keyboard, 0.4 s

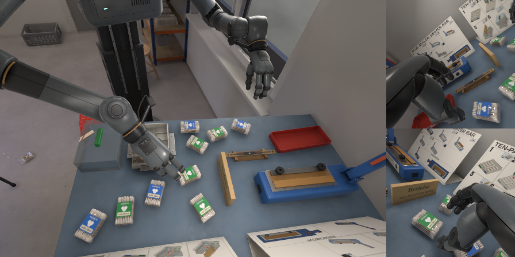R -24 515 269, 34 94 8, 60 -16 -78, 59, tips 16 9 124, 27 85 125, 6 85 125, -13 40 66. L 259 436 540, 5 96 -29, -20 29 94, 62, tips 17 -8 124, 27 -86 125, 6 -86 125, -13 -40 67. Camera 617, 6 78 62, 100 -8 0

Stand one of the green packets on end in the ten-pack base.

R> d17 f17 s11 i11 e8 l5 L> d4 f7 s8 i2 q4 j16
